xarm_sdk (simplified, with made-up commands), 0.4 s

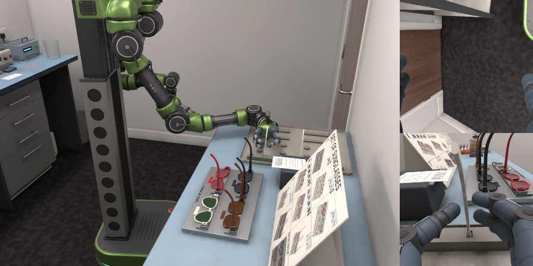R 618 -342 972, -17 -98 -8, -99 17 3, 13, tips 0 -16 145, 12 15 146, -12 15 146. L 235 193 821, 51 -16 -84, -82 20 -53, 126, tips 0 75 145, 12 -74 147, -12 -74 147. Base. Camera 461 -1624 1652, -7 89 -44, 100 7 -2
right.set_servo_cartesian([618.4, -341.6, 972.1, 156.6, -85.2, -76.2])
right.set_gripper_position(90)
right.move_thumb(0.0, -15.6, 145.1)
right.move_index(11.5, 14.7, 146.4)
right.move_middle(-11.5, 15.0, 146.4)
left.set_servo_cartesian([234.6, 192.7, 821.0, -147.7, -2.0, -104.8])
left.set_gripper_position(850)
left.move_thumb(0.0, 75.2, 145.4)
left.move_index(11.5, -74.1, 146.5)
left.move_middle(-11.5, -74.1, 146.5)
base.move(0.0, 0.0, 0.0)

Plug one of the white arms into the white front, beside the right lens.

right.set_servo_cartesian([618.6, -341.2, 971.5, 156.2, -85.3, -75.7])
right.set_gripper_position(31)
right.move_thumb(0.0, -11.6, 145.1)
right.move_index(11.5, 10.8, 146.4)
right.move_middle(-11.5, 10.0, 146.4)
left.set_servo_cartesian([234.4, 192.8, 820.9, -147.7, -2.0, -104.8])
base.move(0.0, 0.1, 0.0)
